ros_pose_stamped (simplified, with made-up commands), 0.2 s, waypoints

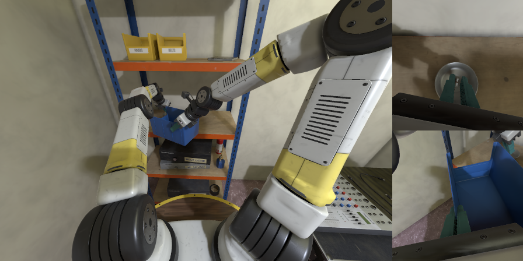R 513 101 145, 39 60 -70, 85 -52 3, 3. L 939 210 47, 54 -19 -82, -34 -94 0, 14. Camera -45 -1 476, 85 -1 -53, -1 -100 0
right_pose: {position: {x: 0.5133, y: 0.1013, z: 0.1451}, orientation: {x: -0.800, y: -0.457, z: -0.346, w: 0.177}}
right_gripper: {position: 0.0028}
left_pose: {position: {x: 0.9395, y: 0.2102, z: 0.0470}, orientation: {x: 0.939, y: -0.167, z: 0.295, w: 0.051}}
left_gripper: {position: 0.0137}

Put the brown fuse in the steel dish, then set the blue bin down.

right_pose: {position: {x: 0.5340, y: 0.0930, z: 0.1449}, orientation: {x: -0.812, y: -0.429, z: -0.361, w: 0.164}}
right_gripper: {position: 0.0004}
left_pose: {position: {x: 0.9257, y: 0.2300, z: 0.0750}, orientation: {x: 0.939, y: -0.167, z: 0.296, w: 0.051}}
